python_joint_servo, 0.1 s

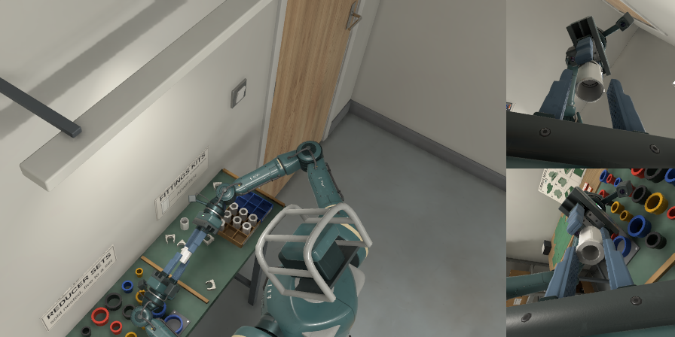R joints 93 47 -109 105 -13 31 140, 444 -12 215, -1 94 -34, 64 -26 -72, 30. L joints 15 4 -4 89 -67 82 -152, 444 30 201, -1 -94 34, 28 32 91, 42. Torso joints 476. Base. Camera -111 683 1764, 29 -55 -78, -83 -55 8
right.servo_j([1.615, 0.812, -1.903, 1.827, -0.235, 0.533, 2.452])
right.gripper.move(0.030)
left.servo_j([0.266, 0.062, -0.074, 1.552, -1.170, 1.429, -2.656])
left.gripper.move(0.042)
torso.move(0.476)
base.move(0.000, 0.000, 0.000)

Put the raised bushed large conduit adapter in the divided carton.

right.servo_j([1.624, 0.836, -1.904, 1.832, -0.236, 0.552, 2.450])
right.gripper.move(0.019)
left.servo_j([0.265, 0.061, -0.073, 1.553, -1.171, 1.429, -2.658])
